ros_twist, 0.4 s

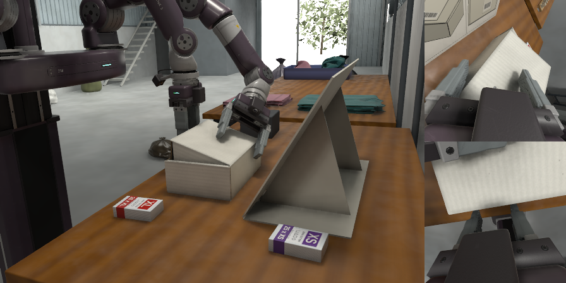R 402 52 98, 1 0 -100, 1 -100 0, 54. L 548 32 87, 3 -82 -57, -74 -40 54, 94. Base. Camera 833 -776 330, -39 88 -27, 92 39 -4

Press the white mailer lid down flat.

right_twist: {linear: {x: 0.000, y: 0.000, z: 0.000}, angular: {x: 0.00, y: 0.00, z: 0.00}}
right_gripper: {position: 0.054}
left_twist: {linear: {x: -0.005, y: 0.000, z: -0.009}, angular: {x: 0.13, y: -0.10, z: -0.06}}
left_gripper: {position: 0.094}
cmd_vel: {linear: {x: 0.000, y: 0.000}, angular: {z: 0.000}}
